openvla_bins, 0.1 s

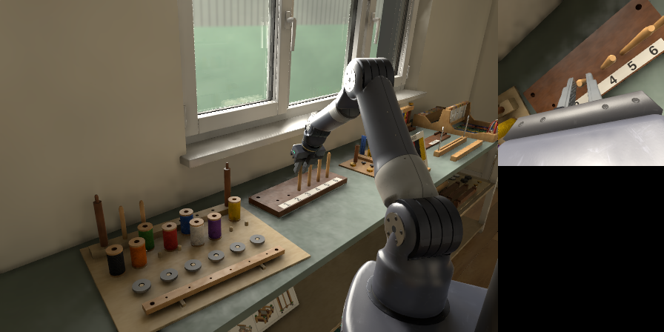R 191 13 1367, -17 65 74, 93 -13 33, 22. Base. Camera 649, 1 -92 -38

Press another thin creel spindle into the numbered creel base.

128 120 120 128 127 128 51 128 128 128
